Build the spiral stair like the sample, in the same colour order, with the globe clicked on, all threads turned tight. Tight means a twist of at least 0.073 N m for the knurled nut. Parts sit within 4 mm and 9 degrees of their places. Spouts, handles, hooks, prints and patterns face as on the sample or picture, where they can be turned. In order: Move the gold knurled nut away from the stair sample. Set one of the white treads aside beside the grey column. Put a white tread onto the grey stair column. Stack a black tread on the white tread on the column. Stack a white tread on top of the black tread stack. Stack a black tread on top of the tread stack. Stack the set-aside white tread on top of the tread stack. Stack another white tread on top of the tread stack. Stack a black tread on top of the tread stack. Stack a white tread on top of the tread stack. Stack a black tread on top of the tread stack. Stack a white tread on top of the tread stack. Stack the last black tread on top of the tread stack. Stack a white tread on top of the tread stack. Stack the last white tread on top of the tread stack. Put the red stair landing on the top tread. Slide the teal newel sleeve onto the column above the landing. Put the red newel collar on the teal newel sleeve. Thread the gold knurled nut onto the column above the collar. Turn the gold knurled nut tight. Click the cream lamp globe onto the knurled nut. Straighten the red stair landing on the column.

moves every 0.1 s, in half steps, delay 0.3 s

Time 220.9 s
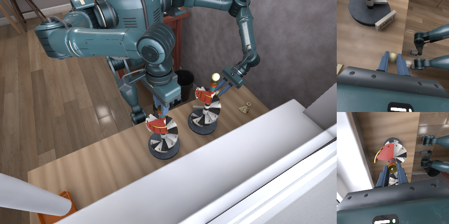C555 R494605325500600500443500582022e427565355 L559665393438571467453500588022e587600482

hold
hold
hold
hold
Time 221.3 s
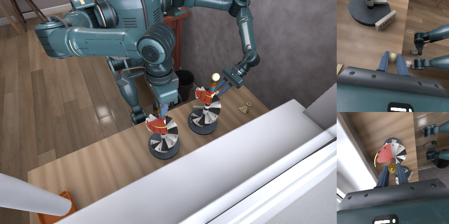C555 R494605325500600500459500591022e427565355 L559665393438571467453500588022e587600482

R498506499
R498502499500500500510
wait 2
R500500500
R501500498500492500500
R501500498500454500500
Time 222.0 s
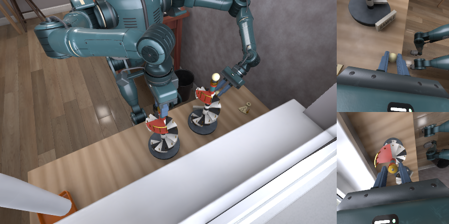C555 R494605325500600500459500591032e427565355 L559665393438571467453500588022e587600482

R500500500500414500500
R499500502500394500500
R500500500500392500500
R500500500500392500500
